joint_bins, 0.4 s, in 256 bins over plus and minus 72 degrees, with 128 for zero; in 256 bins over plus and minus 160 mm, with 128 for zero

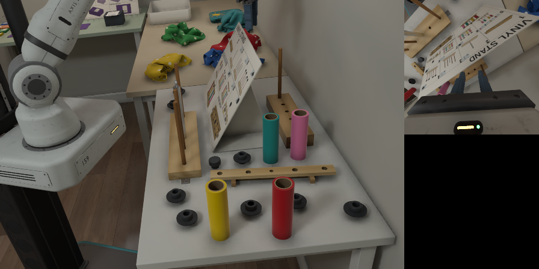R joints -44 37 69 0 74 54, 518 441 309, 0 0 -100, 18 98 0, 30. Torso joints 531. Camera 734 -673 623, -30 80 -53, 95 29 -9

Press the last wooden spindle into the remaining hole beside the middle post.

131 153 95 127 136 140 69 128
